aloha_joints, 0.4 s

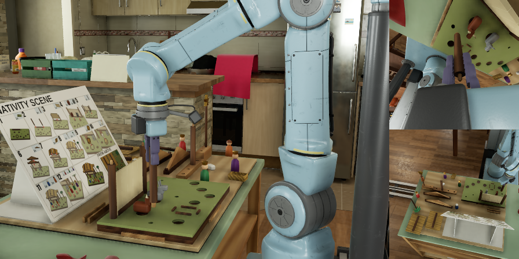R joints 33 -5 38 124 -16 71 -62, 366 43 179, -1 0 -100, 71 -71 -1, 16. Torso joints 482. Base. Camera 4 922 446, 29 -93 -21, -96 -30 0
[0.581, -0.090, 0.671, 2.167, -0.277, 1.239, -1.074, 0.22, 0.482, 0.000, 0.000, 0.000]

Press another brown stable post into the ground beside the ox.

[0.553, -0.039, 0.710, 2.214, -0.268, 1.124, -0.954, 0.00, 0.482, 0.000, 0.000, 0.000]
